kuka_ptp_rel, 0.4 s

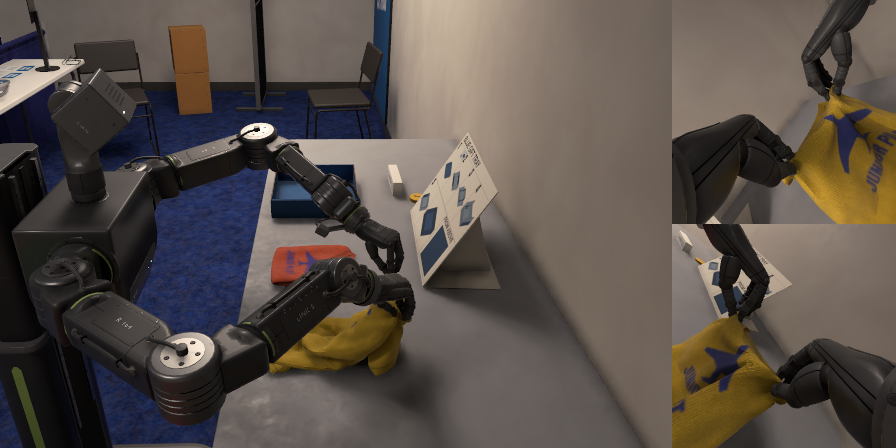R joints 89 46 -86 98 64 -42 31, 631 -112 151, 29 17 -94, 80 50 33, 0, tips 14 35 104, 19 49 107, 4 46 106, -11 38 102, -23 40 91. L joints 101 33 -102 94 59 -36 49, 634 25 152, 29 -19 -94, -79 51 -34, 0, tips 12 -32 104, 19 -43 106, 2 -41 106, -11 -38 102, -23 -40 92. Torso joints 608. Base. Camera 482 -1013 808, 3 89 -46, 100 -3 1

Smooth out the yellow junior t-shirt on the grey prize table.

R: PTP_REL {A1 -2.50, A2 -3.03, A3 -0.39, A4 -5.85, A5 -1.56, A6 2.50, A7 -0.47}
R: GRIP(0.0)
L: PTP_REL {A1 -3.01, A2 -2.75, A3 -0.31, A4 -6.04, A5 -0.89, A6 2.03, A7 -0.93}
